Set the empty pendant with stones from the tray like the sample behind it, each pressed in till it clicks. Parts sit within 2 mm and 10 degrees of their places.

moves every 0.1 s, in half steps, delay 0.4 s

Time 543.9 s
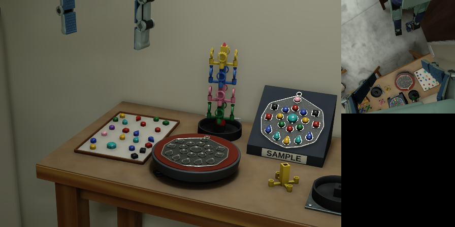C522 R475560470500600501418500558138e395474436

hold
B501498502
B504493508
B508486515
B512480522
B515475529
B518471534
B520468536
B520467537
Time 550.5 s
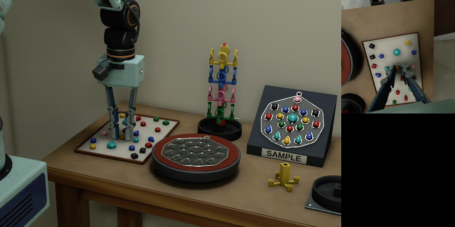C522 R474638558500600500403500524020e444508503

hold
R500498500500502500500
R500498500500504500489
R500498500
hold
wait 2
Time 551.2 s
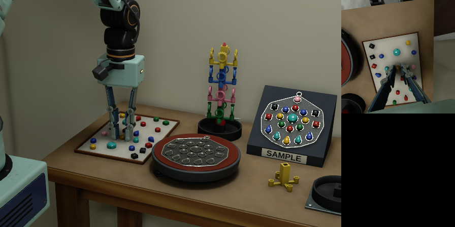C522 R474638558500600500403500525020e444508503

R500500500500500500496
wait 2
R500492500
R502480498
R507464489
R519452476500502500500
R537450454500504500500
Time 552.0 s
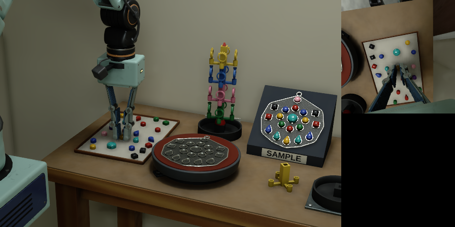C522 R474638558500600500403500526012e444507502

R551452431500506500500
R561460420500506500500
R565468414498506500500
R565478414498506502500
R565486412498506502500
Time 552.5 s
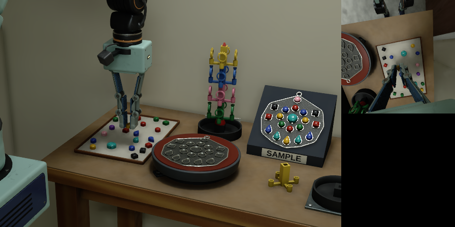C522 R482626548500600501404500529012e445498493

R565494412498506500500
R563500414500506500500
R558510424500506500500
R546520441498506500500
R526526464498504498500
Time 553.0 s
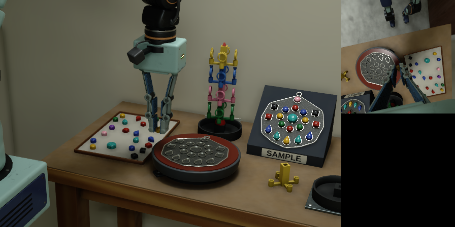C522 R498620527500600500406499534012e451492482

R512524485500502498500
R505512494
R502504498
hold
hold
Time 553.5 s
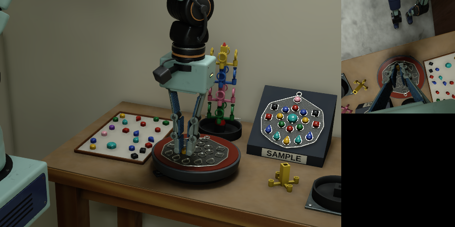C522 R510624511500600500408500538012e459491476

R500502500
R500506500
R500512500
R500514500
R500510500
R500506500500502500510
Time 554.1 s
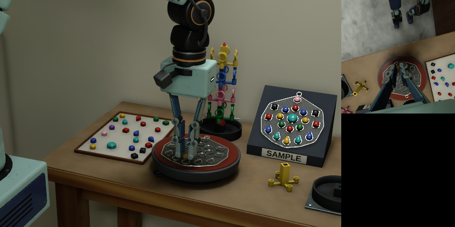C522 R511626510500600500408500538012e460492477

R500504500500502500507
hold
hold
hold
hold
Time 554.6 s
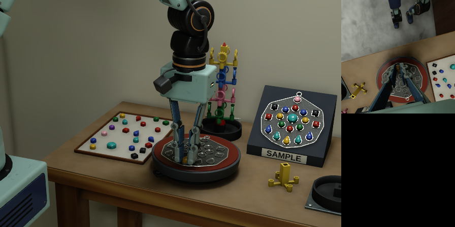C522 R511628510500600500408500539022e461493478

R500500500
R500492500
R500484500500500500481
R500486500
hold
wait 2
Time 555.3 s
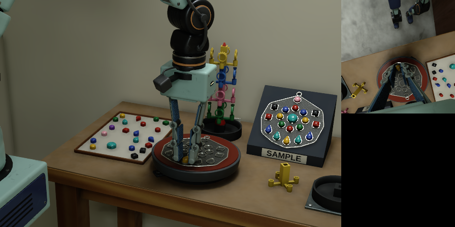C522 R511627510500600500408500539019e461493478

hold
R500502500
R500516500
R500530500
R500524500
R500524500
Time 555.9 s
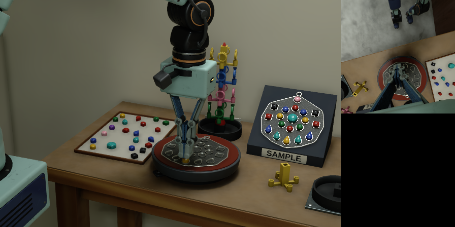C522 R511626510500600500408500539000e460492477

hold
hold
R500504500
R500484504498500502515
R492470519498506500500
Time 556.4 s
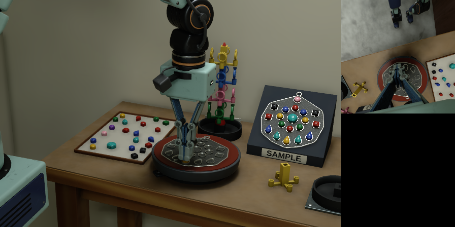C522 R511627510501600501408500539000e461493478

R484466541500516500500
R475478570500526500500
R468488591500532500500
R463494603500536500500
R463500605500536500500
R465506601500536500500
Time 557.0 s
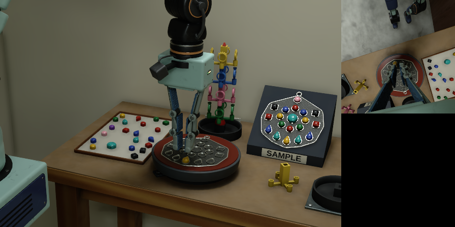C522 R509622515500600500410500544019e457492478

R463510603500536500500
R461514603500536498500e469546561
R463518603502536498500e470552559
R465524601502536500500
R468530595502536500500
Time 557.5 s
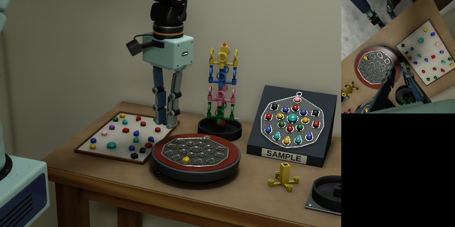C522 R500621541500600500429500571021e450499492

R471538583502534498500
R477540564502530498500
R486534535502522500500
R494528515502516500500
R499516506
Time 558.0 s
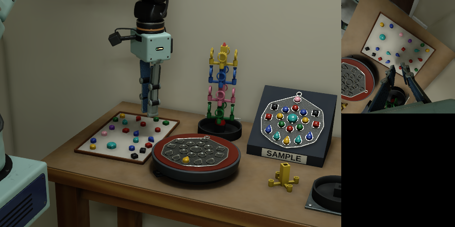C522 R489627572500600499460500592021e443518510

hold
hold
hold
R502510498
R502520498
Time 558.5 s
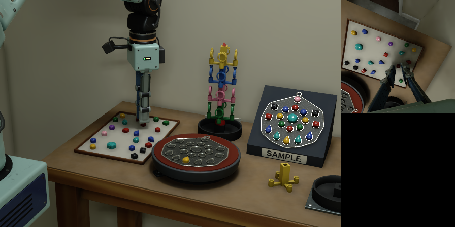C522 R486635579500600500475500597021e442525514

R500518498
R500508500
hold
hold
R500500500500500500488
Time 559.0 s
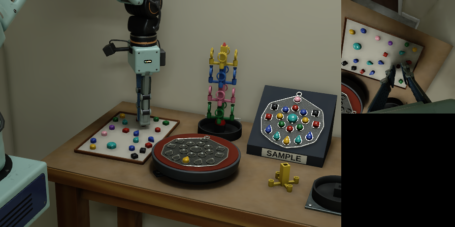C522 R486637579500600500475500597021e443526514

hold
hold
hold
hold
hold
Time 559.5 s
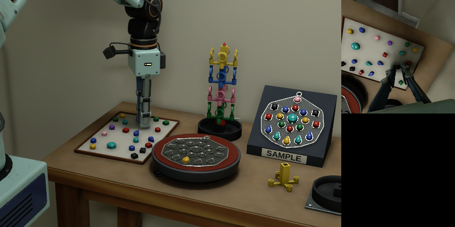C522 R486638579500600500475500597015e443526515

R500492500
R500482498500502500500
R510472485500506500500
R521466468500512500500
R538462448500520500500
R551462431498528500500
R556466421498530500500
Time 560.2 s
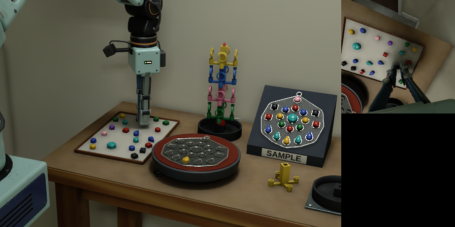C522 R486636578500600500475500597013e443525514

R559470416498530500500
R557476417500530500500
R559482418500530500500
R559488416498528500500
R559494418498528500500
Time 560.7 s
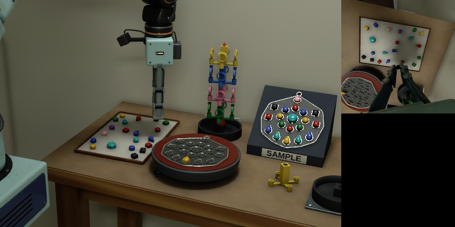C522 R497626563500600500496500600013e445513507

R552502429500528500500
R540512444500526500500
R524518464498518500500
R512520483498512500500
R505514494
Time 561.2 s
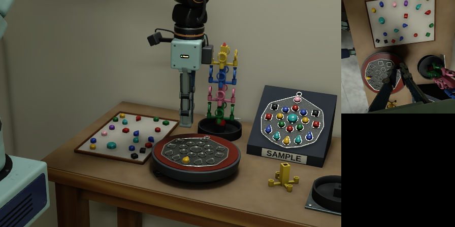C522 R513622540500600500523500597013e451506498

hold
hold
hold
R500508502
R498514502
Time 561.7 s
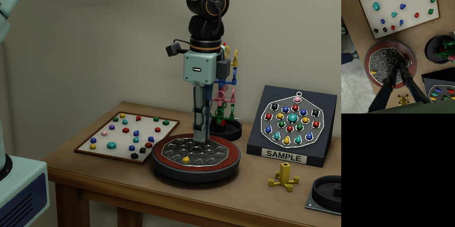C522 R520626531500600500538500592013e455507498

R498512500
R500506500500500500510
R500502500500500500507
R500502500
hold
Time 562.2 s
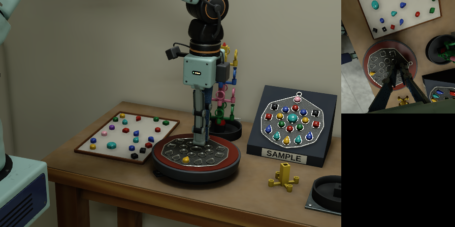C522 R519628531500600500538500592013e456508498

R500500500
R500492500
R500484500500500500480
R500486500
hold
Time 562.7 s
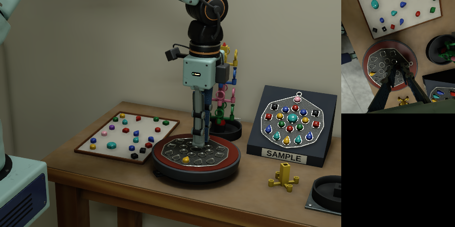C522 R519628531500600500538500592020e456508498

hold
R500504500
R500518500
R500530500
R500526500
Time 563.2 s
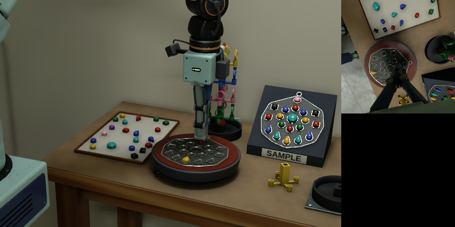C522 R519626531500600500538500592000e455507498

hold
hold
R500504500e493502505
R498486502500502500513
R487474513500508500500
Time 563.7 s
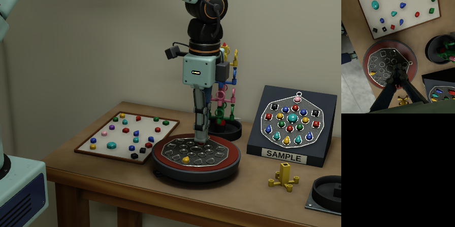C522 R519627531501600501538499592000e456508498

R471468525500514500500
R453480541500524500500
R440488554500532500500
R433496561498534500500
R433508561498534500500
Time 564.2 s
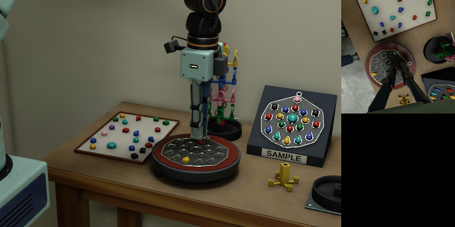C522 R517623533500600501542499591019e453506498

R436522558500534500500
R440534554502534500500
R456544538500532500500
R471548527500530500500
R486540515502522500500
